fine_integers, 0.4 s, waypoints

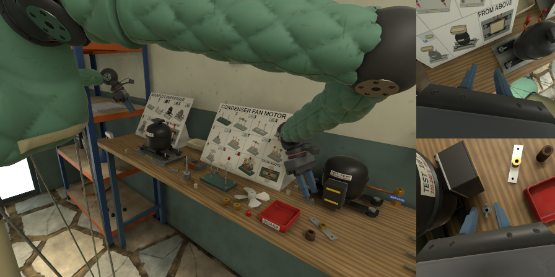R 548 -680 42, -22 -45 -86, -91 42 1, 37. L 678 272 205, 30 -38 -88, -78 -62 0, 39. Base. Camera -228 -720 459, 83 47 -31, 49 -87 0
54782,-67962,4193,14382,-22490,3794,3687,67751,27184,20535,25674,-12352,6570,3872,0,0,0

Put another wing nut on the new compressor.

54782,-67962,1993,14403,-22509,3806,3687,67735,27124,20524,25672,-12351,6569,3872,-13,-27,-1
